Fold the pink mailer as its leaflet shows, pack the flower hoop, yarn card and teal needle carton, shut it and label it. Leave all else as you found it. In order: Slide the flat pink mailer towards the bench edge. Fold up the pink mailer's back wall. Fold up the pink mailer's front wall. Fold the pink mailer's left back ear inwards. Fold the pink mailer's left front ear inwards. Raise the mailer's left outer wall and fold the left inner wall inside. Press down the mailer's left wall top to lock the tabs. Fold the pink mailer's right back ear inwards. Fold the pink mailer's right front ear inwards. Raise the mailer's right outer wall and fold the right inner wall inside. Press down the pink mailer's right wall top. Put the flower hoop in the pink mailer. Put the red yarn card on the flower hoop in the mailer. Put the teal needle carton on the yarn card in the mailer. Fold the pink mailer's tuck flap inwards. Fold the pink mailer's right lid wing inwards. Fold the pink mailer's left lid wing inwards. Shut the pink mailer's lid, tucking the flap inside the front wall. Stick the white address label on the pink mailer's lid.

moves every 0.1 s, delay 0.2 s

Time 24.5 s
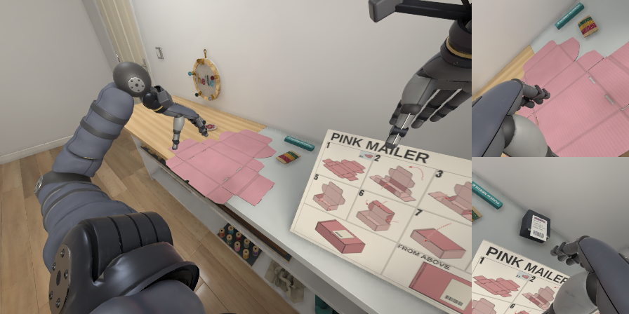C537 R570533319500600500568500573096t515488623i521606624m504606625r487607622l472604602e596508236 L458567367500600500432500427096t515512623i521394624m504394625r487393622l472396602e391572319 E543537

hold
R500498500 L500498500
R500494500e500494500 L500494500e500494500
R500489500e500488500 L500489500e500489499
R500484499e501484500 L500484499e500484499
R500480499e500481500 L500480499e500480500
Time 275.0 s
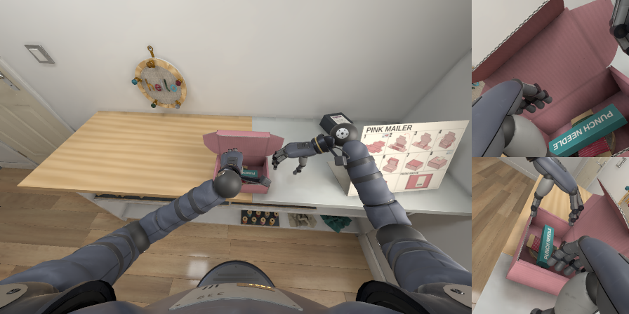C550 R547624343475596490407480531064t515507624i521586625m504586625r487586622l473588609e600610273 L497627346502595533494533406084t514503625i521403626m504403626r487403622l473403606e424621280 E500550

R512495506494514509500
R513495505494514509500e499506490
R513495505494513510500
R513496505494513510500
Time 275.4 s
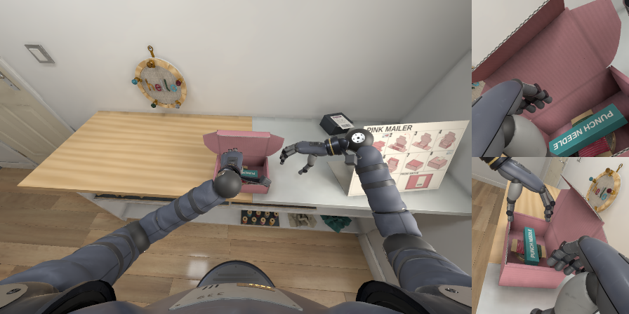C550 R552622345462592488418472550064t515507624i521586625m504586625r487586622l473588609e601612268 L497627346502595533494533406084t514503625i521403626m504403626r487403622l473403606e424621280 E500550

R513495505494514509500
R513496504494514509500
R512495504494514509500
R512495504494514510500
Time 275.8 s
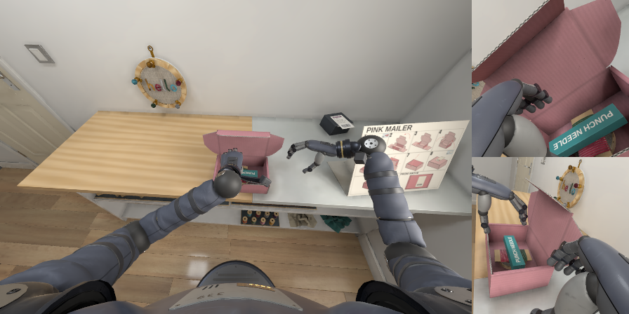C550 R557620347446584490435466568064t515507624i521586625m504586625r487586622l473588609e601614263 L497627346502595533494533406084t514503625i521403626m504403626r487403622l473403606e424621280 E500550

R512496504494514510500
R510497506494514509500
R507498508495514509500
R505500510494514509500
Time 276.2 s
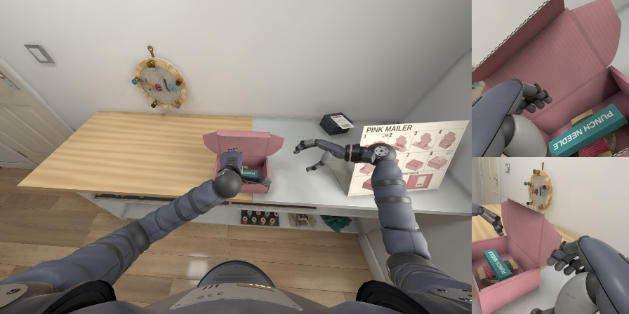C550 R562617350431573497460466585064t515507624i521586625m504586625r487586622l473588609e600616258 L497627346502595533494533406084t514503625i521403626m504403626r487403622l473403606e424621280 E500550

R503500510494512509500
R501500506497507506500
hold
hold
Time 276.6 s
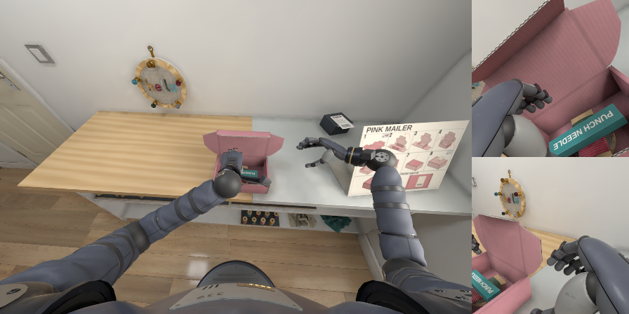C550 R563617354424565503476468592064t515507624i521586625m504586625r487586622l473588609e597618256 L497627346502595533494533406084t514503625i521403626m504403626r487403622l473403606e424621280 E500550

hold
hold
hold
L500500499
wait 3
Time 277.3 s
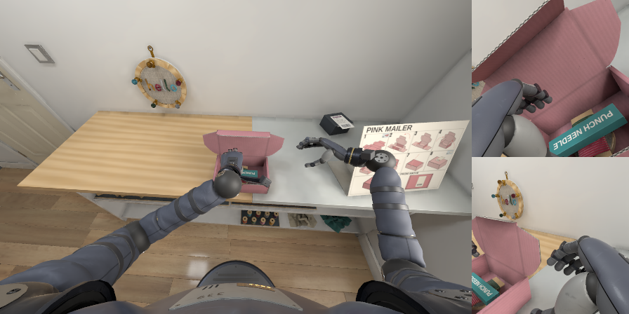C550 R563617354424565503476468592064t515507624i521586625m504586625r487586622l473588609e597618256 L497627346502595533494533406084t514503625i521403626m504403626r487403622l473403606e424621280 E500550

R502500504497507504500 L498509509496500501500
R503500509495513508500 L497518517492500501500
R502500511494514509500 L495522517491500500500
R502500510494514510500 L493524514491500500500
R503500509494514510500 L492525510492500501500
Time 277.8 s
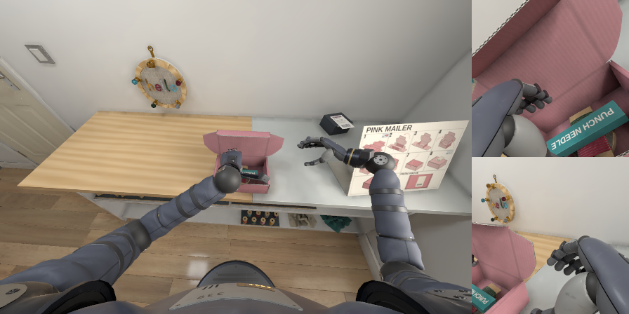C550 R563617357420559509490471595064t515507624i521586625m504586625r487586622l473588609e595620254 L496632350501597525494525403084t514503625i521403626m504403626r487403622l473403606e425621282 E500550

R503500509494514509500 L491525507492500501500
R502500510494514509500 L490527504491500500500e495498501
R502500510494514510500 L490526503491499500500
R502500510495514510500 L494521502494500500500
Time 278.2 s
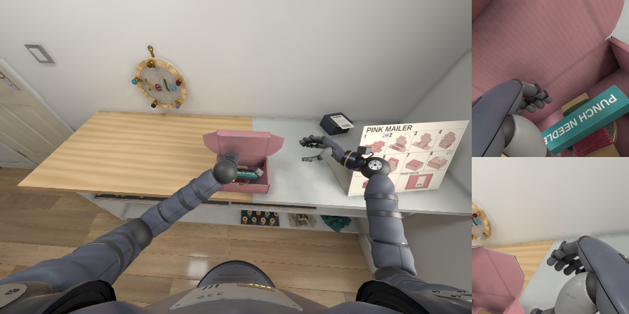C550 R564616361415548522514481597064t515507624i521586625m504586625r487586622l473588609e591623252 L492644353501599512494512401084t514503625i521403626m504403626r487403622l473403606e424620282 E500550

R501500510495514509500 L498515501496500500500
R502500510494514509500 L499511500497500501500
R502500509494513509500 L500509500
R501499506497508506500 L500508500
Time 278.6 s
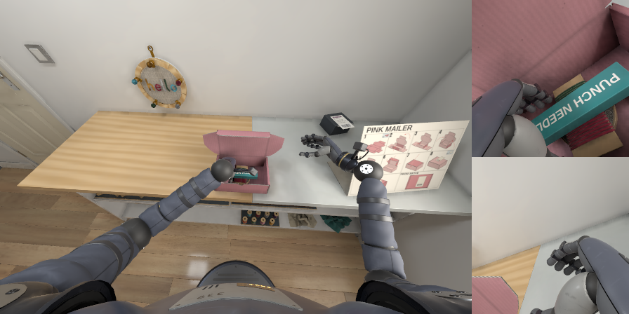C550 R565616367416537539540495592064t515507624i521586625m504586625r487586622l473588609e586626251 L490653354500600502494502400084t514503625i521403626m504403626r487403622l473403606e424620282 E500550

L500508499t501500500
Lt501497501i500501500m500501500
Lt501492501i500504500m500502500
L499508499500500500500t501488501i500505501m500503500
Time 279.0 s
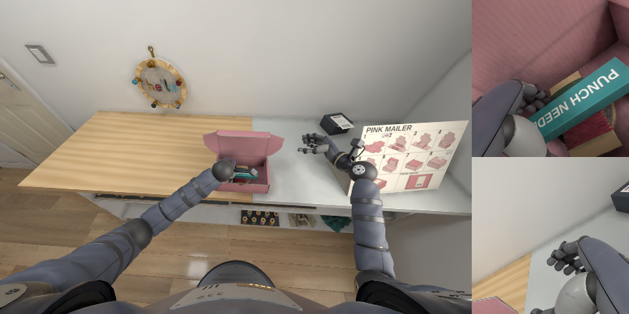C550 R566615369417534544546499589064t515507624i521586625m504586625r487586622l473588609e583627252 L490654355500600502494502400085t514504624i521403626m504404625r487403622l473403606e424621282 E500550

hold
L499508499t502489501
Lt501492501i500501500m501502500
R500502502 Lt501494501i500499500
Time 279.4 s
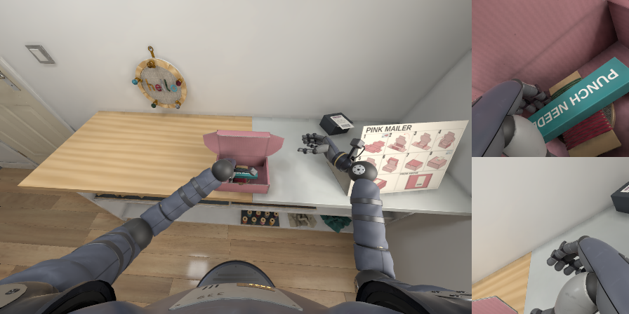C550 R566615369417534544546499589064t515507624i521586625m504586625r487586622l473588609e583627252 L490654354500600502494502400082t514502624i521407626m503403625r487403622l473403606e424621282 E500550

R500503503499500500500 Lt501495501
Lt501496501m500501501
Lt501497500i500498499
hold
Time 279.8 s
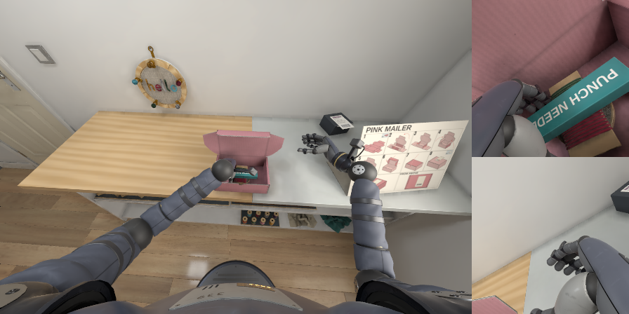C550 R566616369417534543546500589064t515507624i521586625m504586625r487586622l473588609e583627252 L490654354501600502494502400082t514503624i521407626m504404625r487403622l473403606e424621282 E500550

hold
R495506517500503501500 Lt502497501i500499500m500499500
R490512533499506502500 Li500499500
R485514537499506502500 Lt502498501
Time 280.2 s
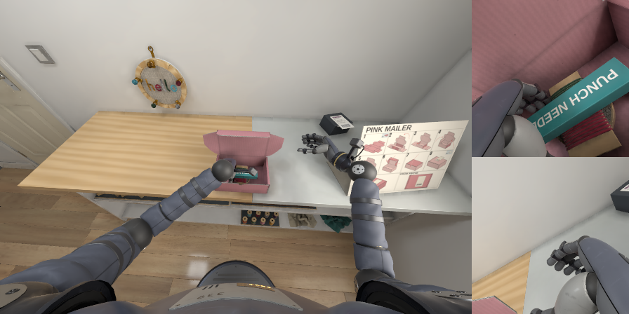C550 R566616370417534544547500588064t515507624i521586625m504586625r487586622l473588609e582627254 L490654355500600502494502400084t513503624i521406626m504405625r487403622l473403606e424621282 E500550

R482512532499504501500
R472507520499500501500
R465502507500495500500
R472500495500493500500
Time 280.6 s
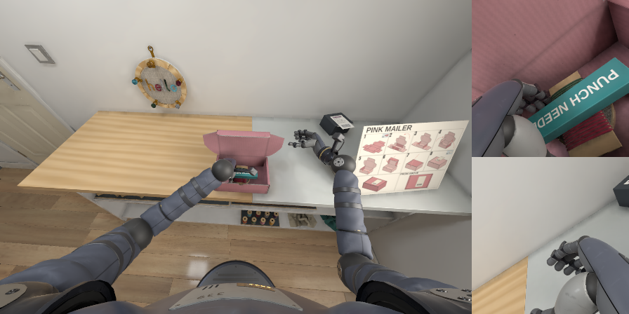C550 R556622385418532548552503586064t515507624i521586625m504586625r487586622l473588609e573627264 L490654354500600502494502400084t514504624i521405626m504405625r487403622l473403606e424621282 E500550

R484500487500492500500
R493500482504492500500
R496500481507493500500
R495500481508493499500
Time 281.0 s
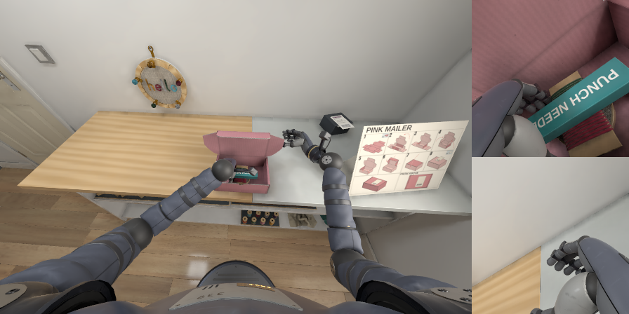C550 R548621381414532540543501590063t515508624i521586625m504586625r487586622l473588609e574628261 L490654355500600502494502400084t514504624i521405626m504405625r487403622l473403606e424620282 E500550

R492500482508492499500
R490501483507492499500
R488502485506492499500
R485502487504491499500t500497500
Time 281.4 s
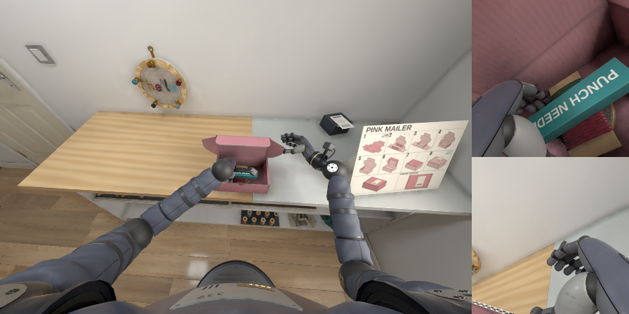C550 R544621371410528533531489594061t515510624i521586625m504586625r487586622l473588609e576629255 L490654355500600502494502400084t513504624i521405626m504405625r487403622l473403606e424620282 E500550

R482502489502491499500t500495500
R481501495499493499500t501494501
R479501500496494499500t501493501
R478500503494495500500t501493500
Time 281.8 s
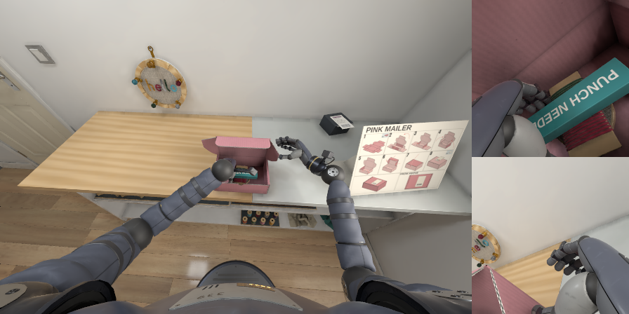C550 R538622366407528524520484597059t514511624i521586625m504586625r487586622l473588609e577629254 L490654354500600502494502400084t513504624i521405626m504405625r487403622l473403606e424621282 E500550

R478500506493496500500
R480499509492498500500e493498515
R482499511492500500500t502499500
R489500508
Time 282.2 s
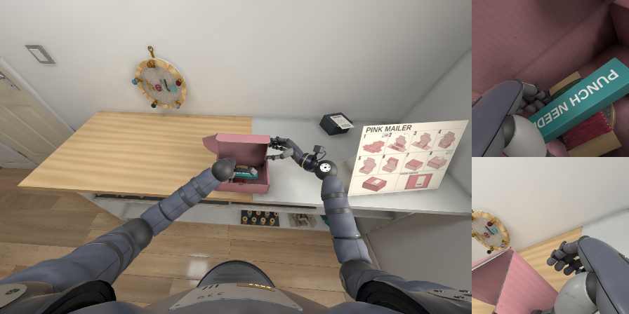C550 R528621368406531513512495599067t514504624i521586625m504586625r487586622l473588609e575628260 L490654355500600502494502400084t513504624i521405626m504405625r487403622l473403606e424621282 E500550

Rt502501500
Rt502502500
Rt502503500
R499501501499500500500
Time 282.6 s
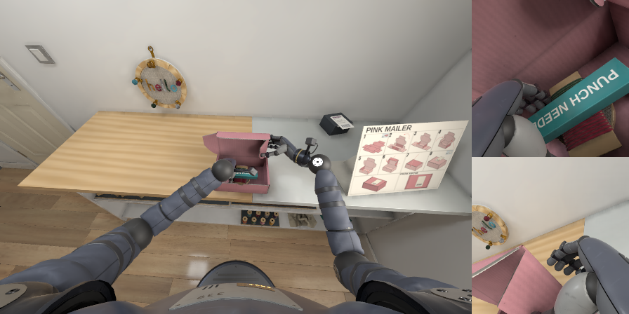C550 R525621370406531513513499599067t515504624i521586625m504586625r487586622l473588609e574628262 L490654355500600502494502400084t513504624i521405626m504405625r487403622l473403606e424621282 E500550

Rt501501500i500496500m500496500r500496500l500496500
R498500501t500501500i500495500m500495500r500495500l500495500
R497499502i500495500m500495500r500495500l499495500
R497498502i500495500m500495500r500495500l499496500
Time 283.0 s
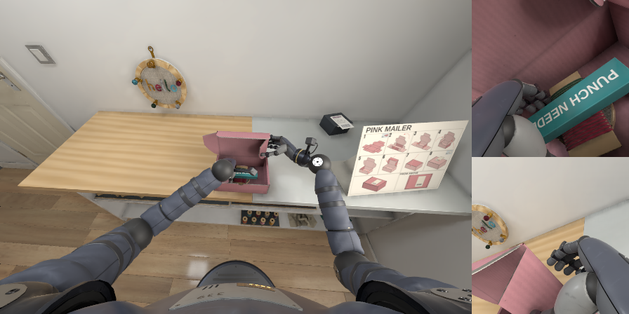C550 R525621369406531512513499599063t515506624i521584625m504584625r487585622l473586609e574628262 L490654355500600502494502400084t513504624i521405626m504405625r487403622l473403606e424621282 E500550

R497499502t501500500i500495500m500495500r500495500l500495500
R496499502500501499500i500495500m500495500r500495500l500495500
R496499502i500495500m500495500r500495500l500495500
R497499502i500495500m500495500r500495500l500495500
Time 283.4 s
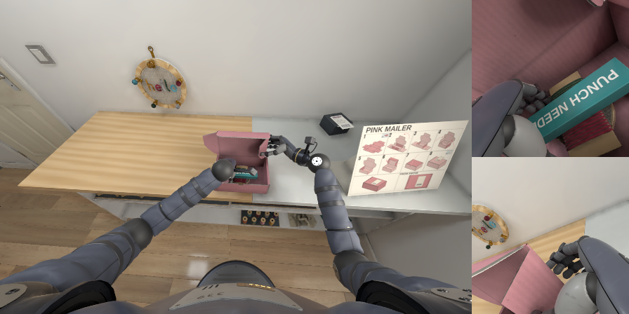C550 R524621370406531512513499599057t514506624i521578625m504578625r487578622l473579609e574628263 L490654355500600502494502400084t513504624i521405626m504405625r487403622l473403606e424621282 E500550

R497499502i500495500m500495500r500495500l500495500
R497499502i500495500m500495500r500495500l500495500
R497498502i500495500m500495500r500495500l500495500
R497498502500501499500i500495500m500495500r500495500l500495500
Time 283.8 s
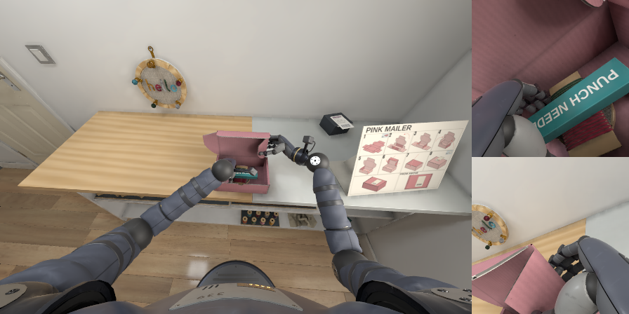C550 R523620370406532513513499599051t514505624i521572625m504571625r487572622l473573609e573628263 L490654355500600502494502400084t513504624i521405626m504405625r487403622l473403606e424621282 E500550

R497499501i500495500m500495500r500495500l500495500
R496499501i500495500m500495500r500495500l500495500
R497500502i500495500m500495500r500495500l500495500
R497499502i500495500m500495500r500495500l500495500
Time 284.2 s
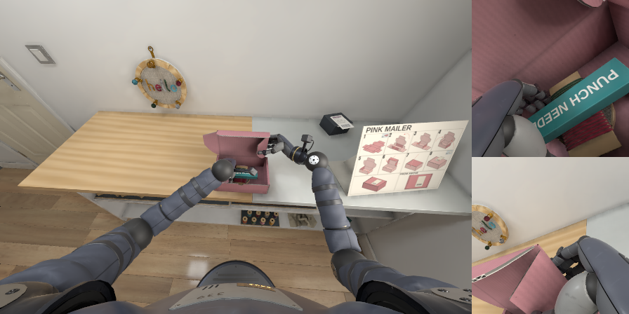C550 R522619370407533513514499599044t514505624i521565625m504564625r487565622l473566609e572628264 L490654355500600502494502400084t513504624i521405626m504405625r487403622l473403606e424621282 E500550

R497499502499500499500i500495500m500495500r500495500l500495500
R496499502i500495500m500495500r500495500l500495500
R497499502i500495500m500495500r500495500l500495500
R497499502500501500500i500494500m500497500r500495500l500495500
